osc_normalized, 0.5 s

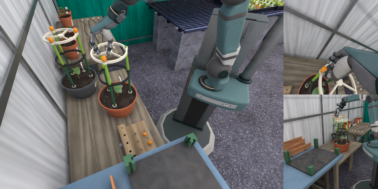R 341 -487 495, 16 3 -99, 27 -96 1, 26, tips 15 26 124, 24 67 126, 6 67 125. Base. Camera 756 -117 813, -61 -28 -74, -42 91 1

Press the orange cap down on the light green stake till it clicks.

[0.007, -0.004, 0.009, -0.020, 0.098, 0.135, 0.47, 0.000, 0.000, 0.000, 0.000, 0.000, 0.000, 0.000, 0.000, 0.000, 0.000, 0.000, 0.000]
